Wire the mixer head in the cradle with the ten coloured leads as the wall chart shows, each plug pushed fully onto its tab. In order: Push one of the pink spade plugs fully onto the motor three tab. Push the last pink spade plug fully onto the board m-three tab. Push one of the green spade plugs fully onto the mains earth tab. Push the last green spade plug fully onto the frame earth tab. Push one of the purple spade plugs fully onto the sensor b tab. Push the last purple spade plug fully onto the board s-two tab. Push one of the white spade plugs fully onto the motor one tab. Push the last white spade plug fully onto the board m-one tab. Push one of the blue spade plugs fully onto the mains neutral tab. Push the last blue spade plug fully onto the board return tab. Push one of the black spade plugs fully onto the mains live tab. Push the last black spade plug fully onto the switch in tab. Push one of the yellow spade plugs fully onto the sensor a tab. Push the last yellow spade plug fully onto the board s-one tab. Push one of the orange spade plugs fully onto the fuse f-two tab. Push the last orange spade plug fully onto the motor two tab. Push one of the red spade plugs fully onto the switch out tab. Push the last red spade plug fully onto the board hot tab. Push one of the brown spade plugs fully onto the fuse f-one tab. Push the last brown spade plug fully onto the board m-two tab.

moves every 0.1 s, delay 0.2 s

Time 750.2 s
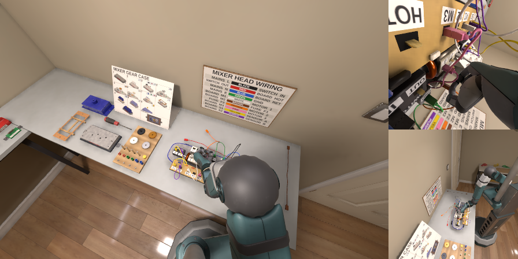C558 R520683336545539580411510545000t518539607i519550608m507545562e526568267 E582558

hold
hold
hold
hold
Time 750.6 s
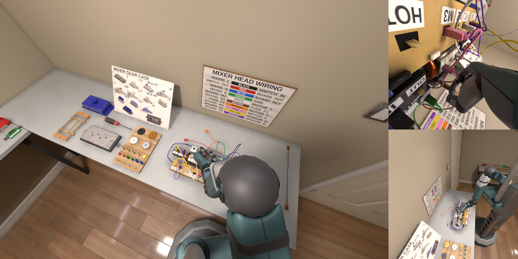C558 R520683336545539580411510545000t518539607i519550608m507545562e526568267 E582558

hold
hold
hold
hold
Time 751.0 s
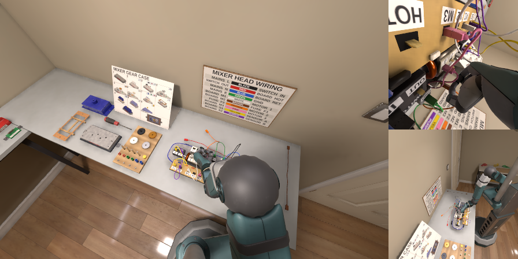C558 R520683336545539580411510545000t518539607i519550608m507545562e526568267 E582558

hold
hold
hold
hold
